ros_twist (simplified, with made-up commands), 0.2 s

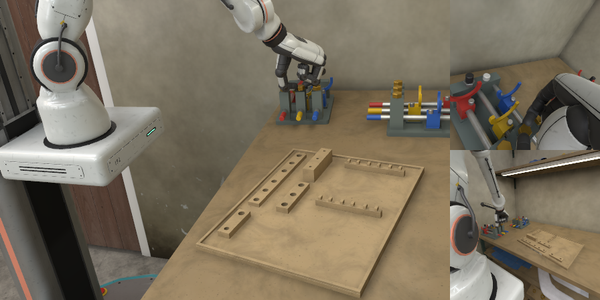R 503 408 94, -11 17 -98, 84 55 0, 4, tips 24 48 154, 25 83 157, 9 64 89, -14 60 80, -31 59 72. Base. Camera 798 -848 541, -36 83 -42, 93 34 -13

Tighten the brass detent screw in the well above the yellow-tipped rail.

twist: {linear: {x: 0.002, y: 0.000, z: 0.001}, angular: {x: -0.01, y: 0.01, z: 0.09}}
gripper: {position: 0.000}
thumb: {thumb_x: -0.014, thumb_y: -0.086, thumb_z: 0.043}
index: {index_x: -0.021, index_y: 0.087, index_z: 0.059}
middle: {middle_x: 0.000, middle_y: 0.000, middle_z: 0.000}
ring: {ring_x: 0.000, ring_y: 0.000, ring_z: 0.000}
little: {little_x: 0.000, little_y: 0.000, little_z: 0.000}
cmd_vel: {linear: {x: 0.000, y: 0.000}, angular: {z: 0.00}}
